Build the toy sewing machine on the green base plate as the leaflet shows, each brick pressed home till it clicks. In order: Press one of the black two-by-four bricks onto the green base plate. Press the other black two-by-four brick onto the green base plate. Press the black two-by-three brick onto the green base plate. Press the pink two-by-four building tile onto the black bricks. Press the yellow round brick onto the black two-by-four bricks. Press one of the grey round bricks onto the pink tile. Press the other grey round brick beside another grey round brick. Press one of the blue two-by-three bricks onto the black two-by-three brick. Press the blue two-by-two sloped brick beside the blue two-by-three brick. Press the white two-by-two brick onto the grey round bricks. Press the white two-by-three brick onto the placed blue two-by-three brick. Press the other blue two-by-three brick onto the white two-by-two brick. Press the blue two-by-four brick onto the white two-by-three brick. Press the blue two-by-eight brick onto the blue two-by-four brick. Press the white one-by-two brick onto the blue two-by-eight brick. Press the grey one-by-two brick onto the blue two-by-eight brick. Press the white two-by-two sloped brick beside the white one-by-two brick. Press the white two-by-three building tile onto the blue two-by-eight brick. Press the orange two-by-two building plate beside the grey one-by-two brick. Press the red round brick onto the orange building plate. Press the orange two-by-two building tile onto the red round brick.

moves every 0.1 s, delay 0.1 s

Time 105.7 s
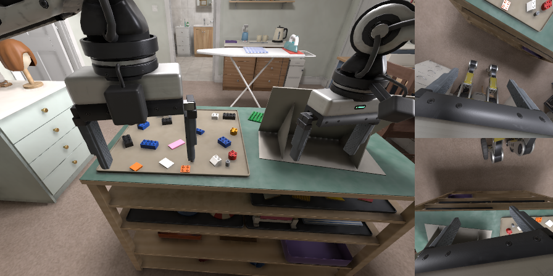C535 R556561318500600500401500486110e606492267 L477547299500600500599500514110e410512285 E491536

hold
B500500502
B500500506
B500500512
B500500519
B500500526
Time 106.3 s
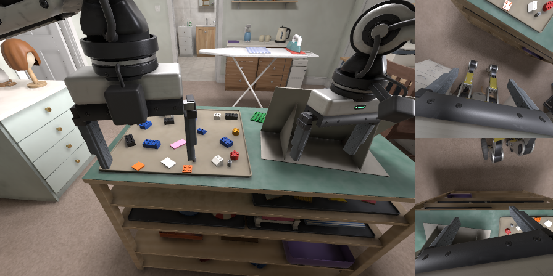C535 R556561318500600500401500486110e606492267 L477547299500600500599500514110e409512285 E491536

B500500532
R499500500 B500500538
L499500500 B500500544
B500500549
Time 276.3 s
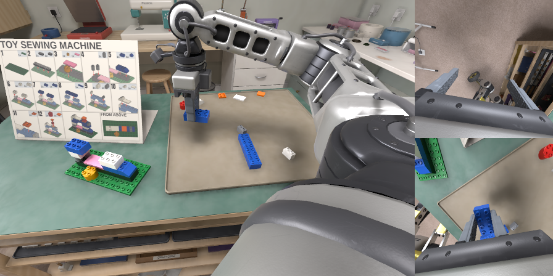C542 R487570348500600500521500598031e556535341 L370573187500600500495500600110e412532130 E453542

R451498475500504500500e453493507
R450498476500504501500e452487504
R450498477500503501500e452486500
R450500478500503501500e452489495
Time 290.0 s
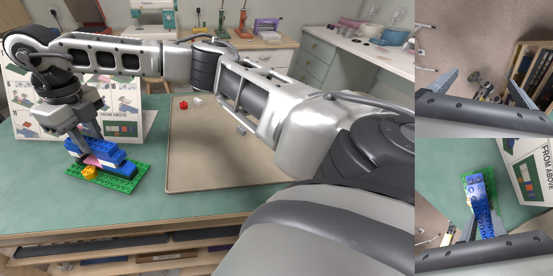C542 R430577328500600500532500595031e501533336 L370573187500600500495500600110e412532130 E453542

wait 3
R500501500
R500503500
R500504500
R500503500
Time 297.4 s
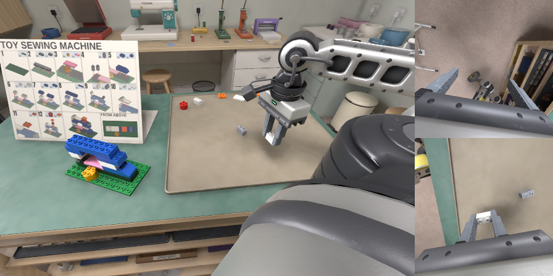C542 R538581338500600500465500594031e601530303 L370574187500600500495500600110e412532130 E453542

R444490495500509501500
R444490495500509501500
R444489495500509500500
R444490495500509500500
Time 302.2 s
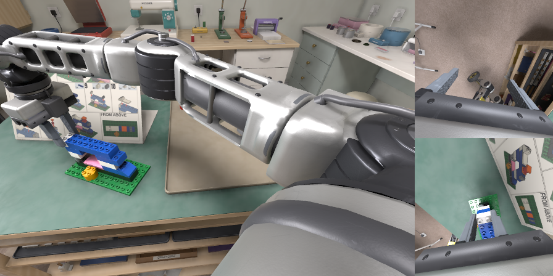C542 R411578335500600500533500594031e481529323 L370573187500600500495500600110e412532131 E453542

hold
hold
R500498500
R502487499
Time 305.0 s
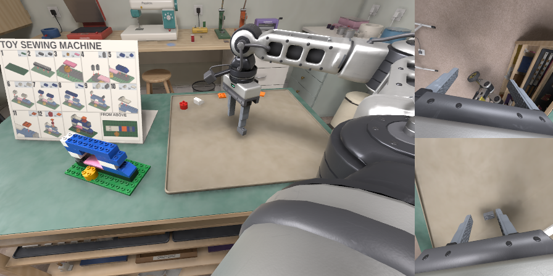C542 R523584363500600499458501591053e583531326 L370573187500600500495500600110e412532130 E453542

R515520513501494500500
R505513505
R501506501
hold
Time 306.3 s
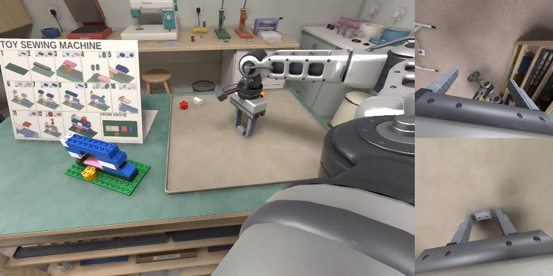C542 R529598367500600500452500588053e585531324 L370573187500600500495500600110e412532130 E453542

hold
R500500500500500500460
R500500500500500500460
R500500500500500500460
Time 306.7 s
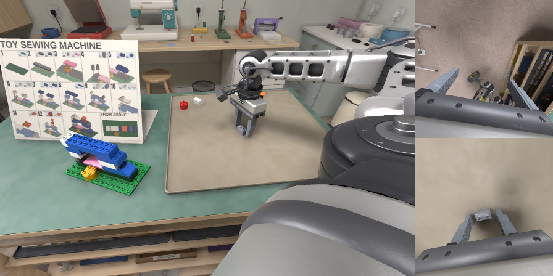C542 R529598367500600500452500588044e585531324 L370573187500600500495500600110e412532130 E453542

R500500500500500500490
R500500500500500500490
R500500500500500500490
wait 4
R498487499
R495473497
R485463492500502500500
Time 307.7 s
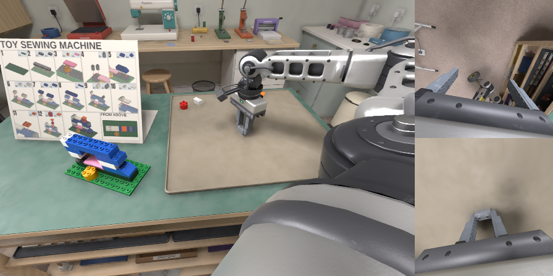C542 R528596367500600500452500588031e585531324 L370573187500600500495500600110e412532130 E453542

R475461486500505500500
R465465481499509500500
R459471478499513500500
R456476476500515500500e472499520 Le499500500
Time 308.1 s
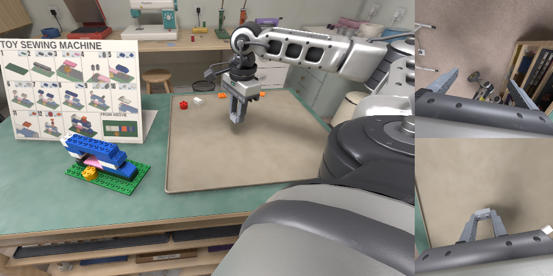C542 R519580361500600500459500591031e582531327 L370573187500600500495500600110e412532130 E453542

R455479474500514500500e468496521 Le499500500
R454481474500514500500e464495520 Le499500500
R453484474500515500500e460496519
R453486474500515500500e476498512 Le500498500
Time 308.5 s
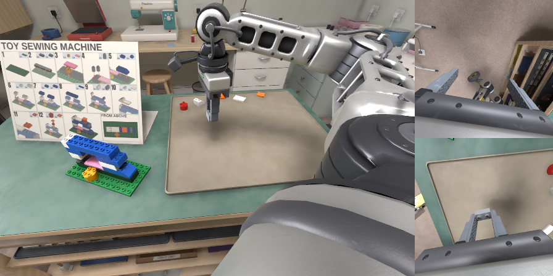C542 R499572351500600500478500598031e568531336 L369574187500600500495500600110e412533131 E453542

R453488474499515500500e455494515
R451490474499515500500
R450493473500514500500
R451496473500514501500
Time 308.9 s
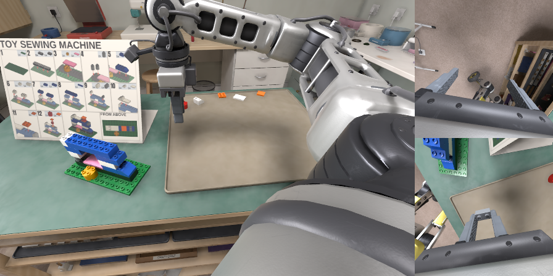C542 R479565340501600500500500600031e549527343 L370573187500600500495500600110e412531130 E453542

R451498473500515501500
R452501474500515500500
R454504475500514500500
R464510480500511501500
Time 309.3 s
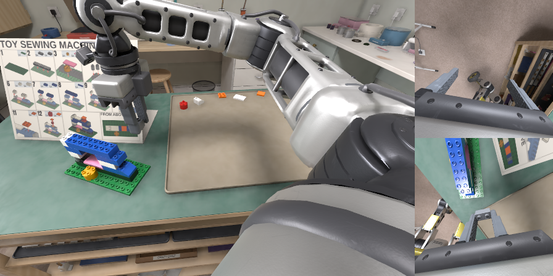C542 R458564329501600500522500598031e526526344 L370573187500600500495500600110e412531130 E453542

R476515486500507501500
R489514494
R497510499500501500500
R500506500
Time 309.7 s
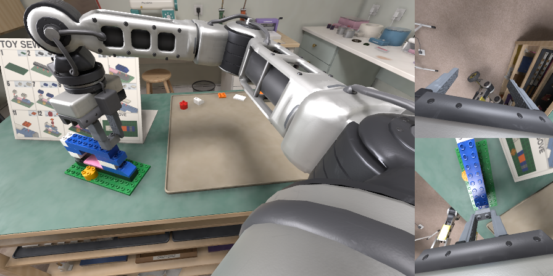C542 R447569322500600500533500595031e515527342 L370573187500600500495500600110e412531130 E453542

hold
R500501500
hold
hold
hold
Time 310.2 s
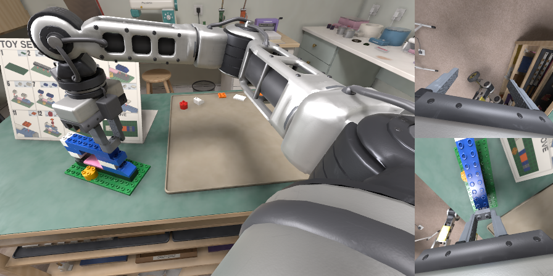C542 R447571322500600500533500594031e515528342 L370573187500600500495500600110e412531130 E453542

hold
R501503500
R501506499
R501509499
R500510500
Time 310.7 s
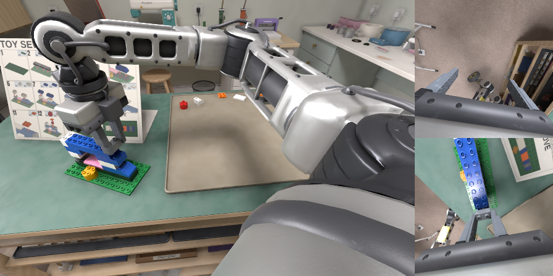C542 R447573322500600500533500594031e515528342 L370573187500600500495500600110e412531130 E453542

R500509501
R499507500
R499506500
R500505500
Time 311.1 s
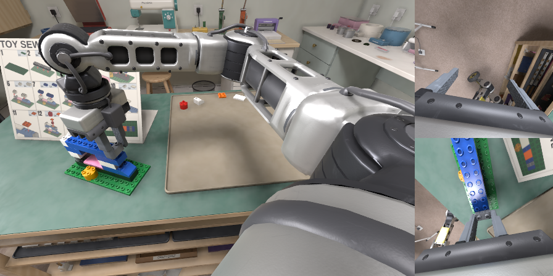C542 R447576322500600500533500594031e515530342 L370573187500600500495500600110e412531130 E453542

R500505500
R500505500
R500505500
R500506500
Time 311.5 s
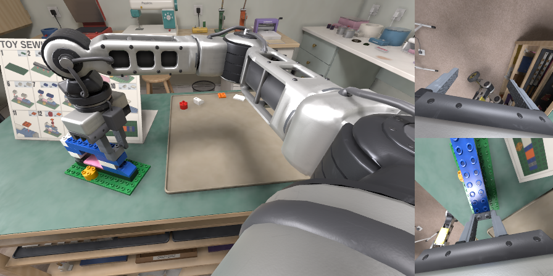C542 R447578322500600500533500594031e515531342 L370573187500600500495500600110e412531130 E453542

R500506500
R500506500
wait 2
R500503500
R500501500500501500515
R500500500500501500512
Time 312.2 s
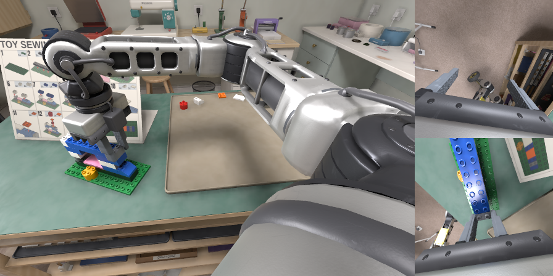C542 R447578322500600500533500594031e515531342 L370573187500600500495500600110e412531130 E453542

R500500500500500500500
hold
R500498500
R500491500
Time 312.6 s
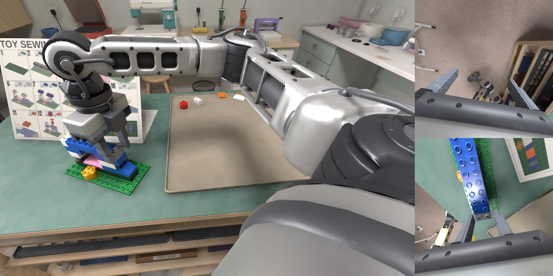C542 R447578322500600500533500594043e516531342 L370573187500600500495500600110e412531130 E453542

R501483500500501500500
R508476503500508500500
R517474506500515500500
R527478509500519500500
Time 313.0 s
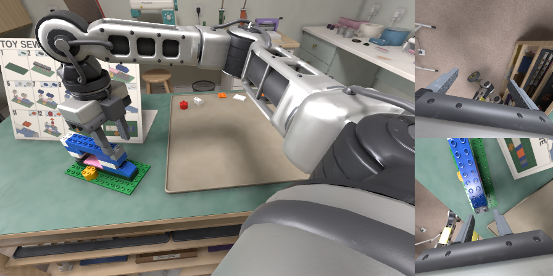C542 R449570323500600500541500591043e517529342 L370573187500600500495500600110e412531130 E453542

R534486511500519500500
R538493513500519500500
R539498514500519500510e541498502
R539500513500519499500e543498500
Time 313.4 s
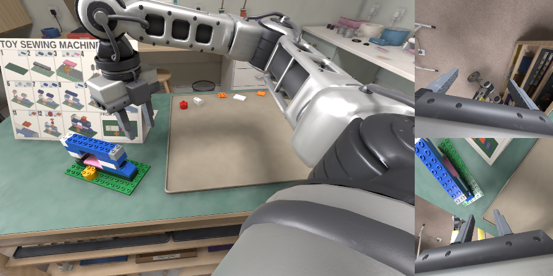C542 R464565328499600500565500576045e530526344 L370573187500600500495500600110e412531130 E453542

R539501513500519499500
R539501513500519499500
R539501513499519500500
R540501513499519500500
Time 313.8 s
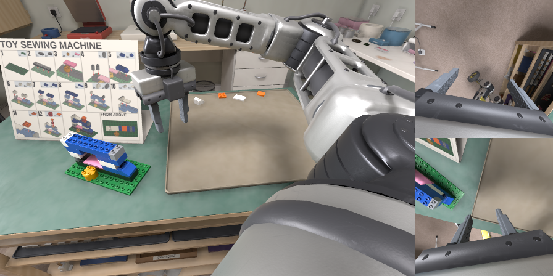C542 R480565333500600500583500555053e548527343 L370573187500600500495500600110e412531130 E453542

R540501514500519499500
R539501514500519499500
R538502513500519500500
R536502512500519500500
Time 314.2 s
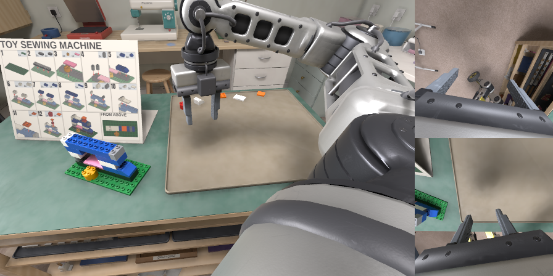C542 R497566339500600500596500529053e565528337 L370573187500600500495500600110e412531130 E453542

R532503511500518500500
R525504509500514499500
R517504506500510499500
R508503503
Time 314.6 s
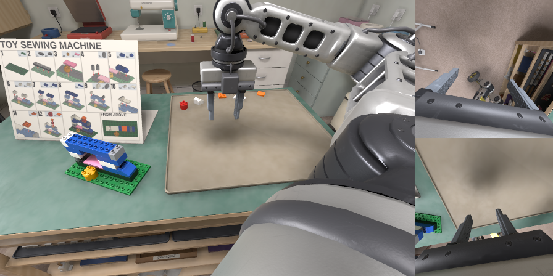C542 R510567343500600500600500506053e578530330 L370573187500600500495500600110e412531130 E453542

hold
R500500500500500500500
hold
B500500501
B500500505
B500500512
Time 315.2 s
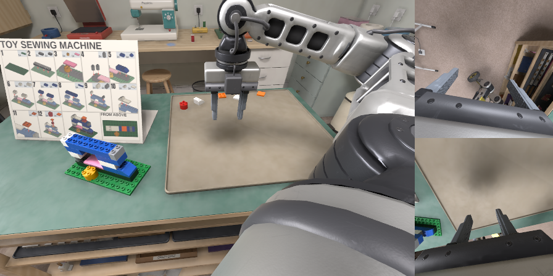C542 R511568344500600500600500503053e580530329 L370573187500600500495500600110e412531130 E453542

B500500521
L500500499 B500500529
R499500500 B500500538
B500500546
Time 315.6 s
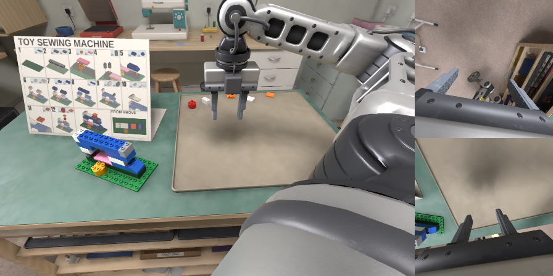C542 R511568344500600500600500503053e580530329 L370573187500600500495500600110e412531130 E453542

B500500553
L500500499 B500500559
B500500566
R499500500 B500500571
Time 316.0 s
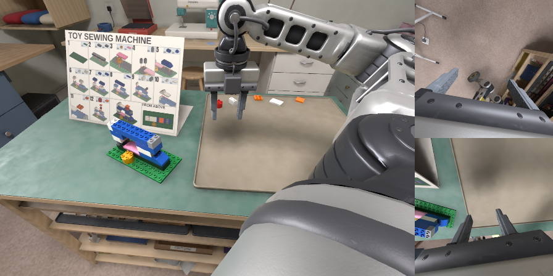C542 R511568344500600500600500503053e579530329 L370573187500600500495500600110e412531130 E453542

B500500575
B500500579
B500500582
B500500583
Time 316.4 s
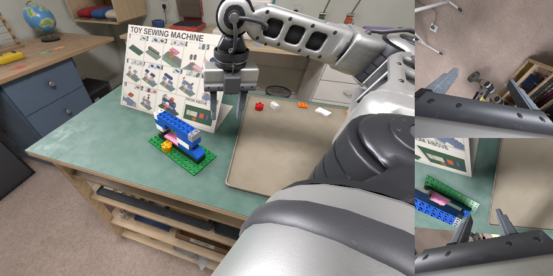C542 R511568344500600500600500503053e579530329 L370573187500600500495500600110e412531130 E453542

B500500583
B500500583
B500500583
B500500581
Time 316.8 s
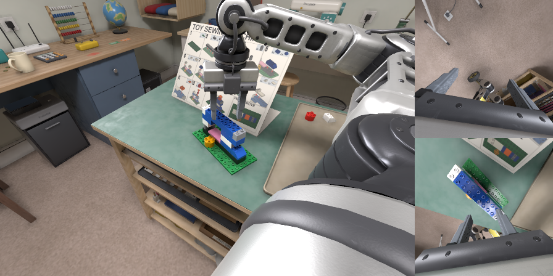C542 R511568344500600499600500503053e579530329 L370573187500600500495500600110e412531130 E453542

B500500577
B500500573
B500500568
B500500563
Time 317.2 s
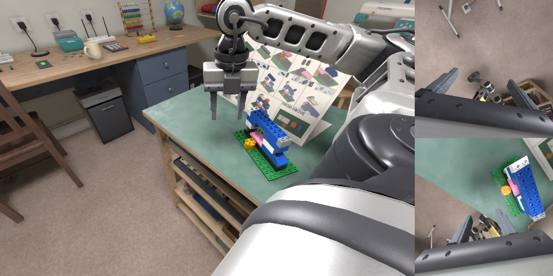C542 R511568344500600500600500503053e579530329 L370573187500600500495500600110e412531130 E453542

B500500557
B500500550
R501500500 B500500542
B500500534
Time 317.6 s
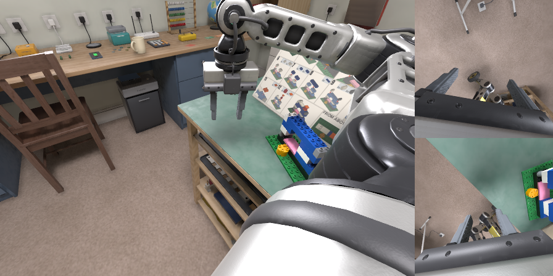C542 R511568344500600500600500503053e579530329 L370573187500600500495500600110e412531130 E453542

L500500501 B500500526
B500500517
R501500500 L500500501 B500500508
L500500501 B495500498
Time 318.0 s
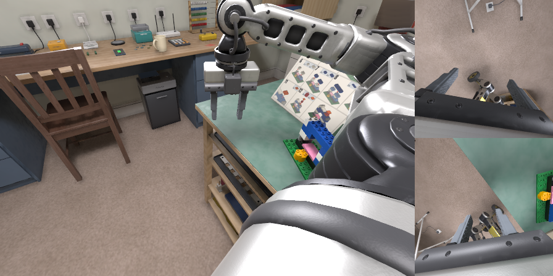C542 R511568344500600500600500503053e579530329 L370573187500600500495500600110e412531130 E453542

B484500485
B470501472
R502499499 L501499500 B457502460
R502499499 B447502450
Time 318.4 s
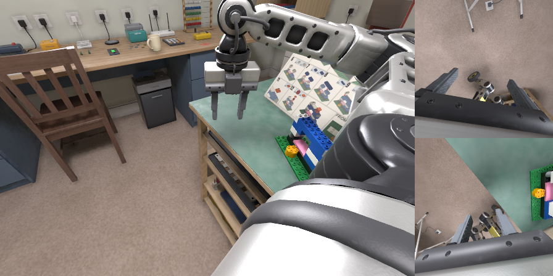C542 R511568343500600499600500503053e580530329 L370573187500600500496500600110e412531130 E453542

B441503443
B438503441
L500500500 B439503442
B443503445
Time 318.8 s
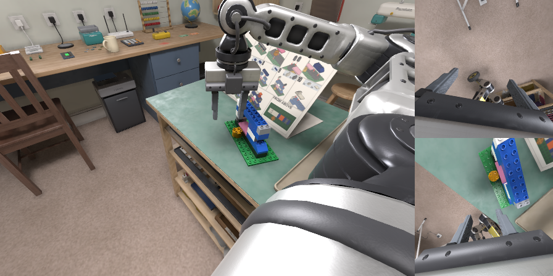C542 R511568344500600500600500503053e580530329 L369573188500600500495500600110e412531130 E453542

B450503452
B461502462
B474501475
L499501500 B488500488
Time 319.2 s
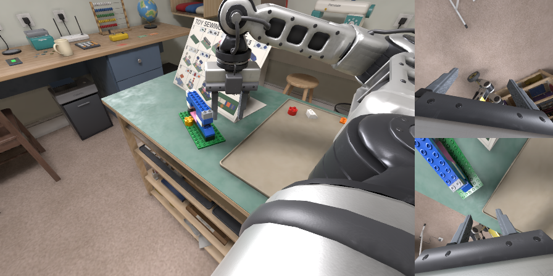C542 R511568344500600500600500503053e579530329 L369573188500600500495500600110e411531131 E453542

R498501501 L499501499
hold
L500500500
hold
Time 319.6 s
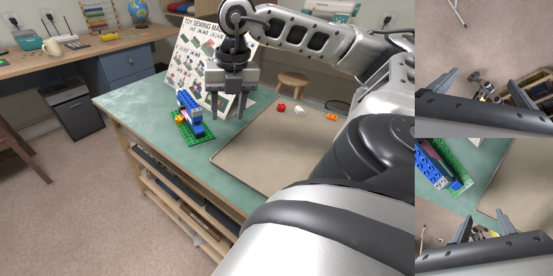C542 R511568344500600500600500503053e580530329 L369573187500600500495500600110e412531130 E453542

hold
hold
R507497505500508500500
R515494510500516500500
R524494516500519500500
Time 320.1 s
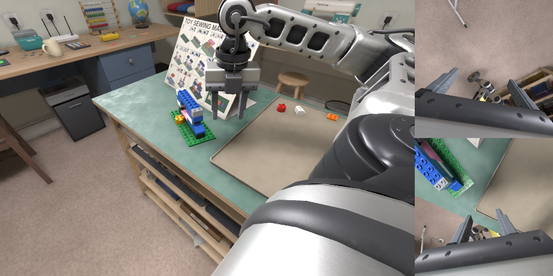C542 R512567344500600500600500499053e580530328 L370573187500600500495500600110e412531130 E453542

R530496521500519500500
R534498524500520500500
R536500525500520500500
R536501525500519499500
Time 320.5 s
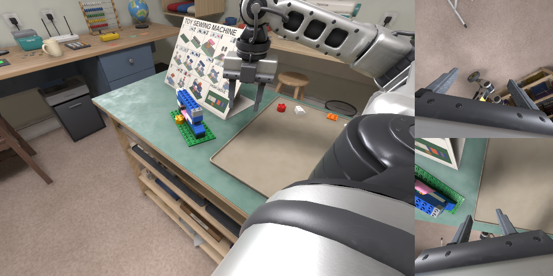C542 R524566352500600499596500471053e587530323 L370573187500600500495500600110e412531130 E453542

R536502525500519499500
R536504525501519499500
R536505524501519500500
R535507524501520500500e507502493
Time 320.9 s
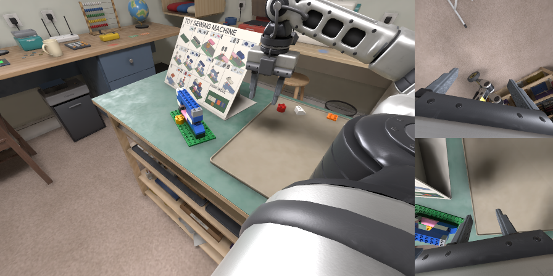C542 R540567363500600499583500445053e592530317 L370573187500600500495500600110e412531130 E453542

R535509524500520500500e505503495
R535510524500519500500e502502497
R535511524500519499500
R534513524501519499500
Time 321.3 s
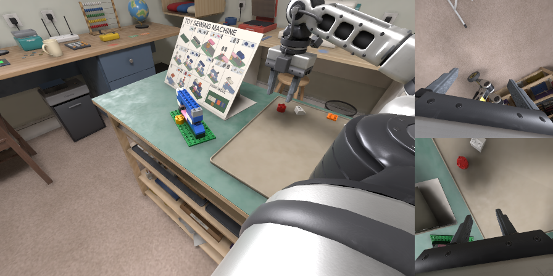C542 R555570373499600499564500423053e594531315 L370573187500600500495500600110e412531130 E453542

R534514524501519499500
R534515523500519500500
R533516523500519500500
R532518523501519499500
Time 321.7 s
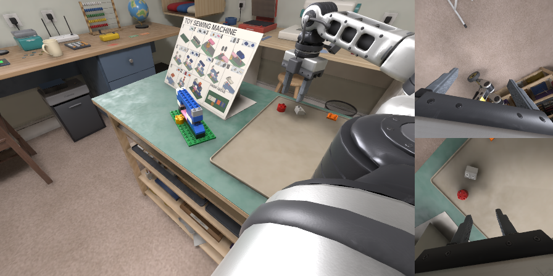C542 R570576383500600499540499408053e593530316 L370573187500600500495500600110e412531130 E453542

R531519522501519499500
R528521520501519500500
R524521518501519500500
R516520512500515500500
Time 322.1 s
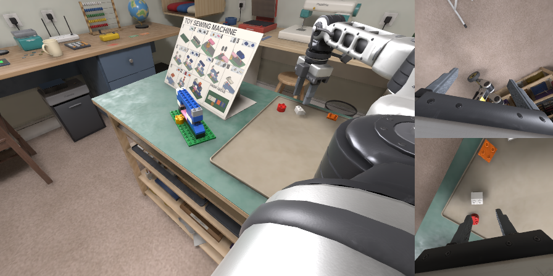C542 R583584392500600500512500401053e589530320 L370573187500600500495500600110e412531130 E453542

R508516507500509500500
R503510503500504499500
R501505501
R499502500501500500500
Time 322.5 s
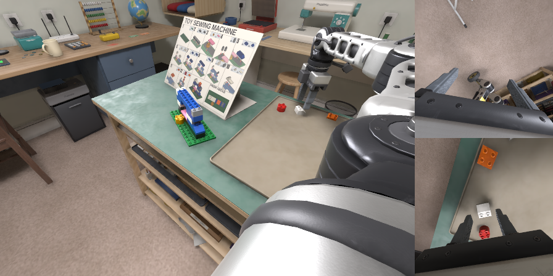C542 R588591396500600499496499400053e585531324 L370573187500600500495500600110e412531130 E453542

hold
R500500500500500500500
hold
R500500500
